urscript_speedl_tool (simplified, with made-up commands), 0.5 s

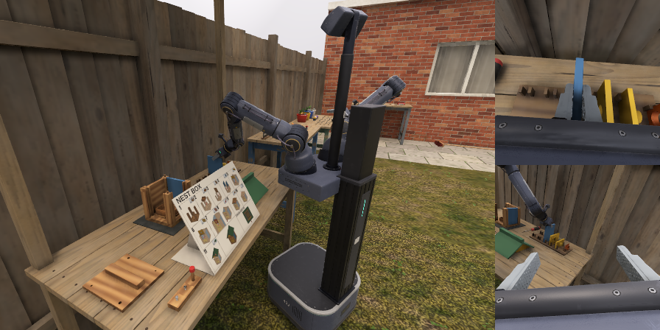R 566 237 1589, -100 7 1, -1 -35 94, 110. L -210 488 1424, -69 63 36, 46 0 89, 11. Base. Camera 641, 0 35 94, 100 0 0

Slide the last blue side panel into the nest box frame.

right: speedl(in_tool([0.000, 0.000, 0.000, 0.00, 0.00, 0.00]), a=5)
right: rq_move(0)
left: speedl(in_tool([0.076, 0.000, -0.061, 0.00, 0.00, 0.00]), a=5)
left: rq_move(254)
set_base([0.000, 0.000, 0.000])
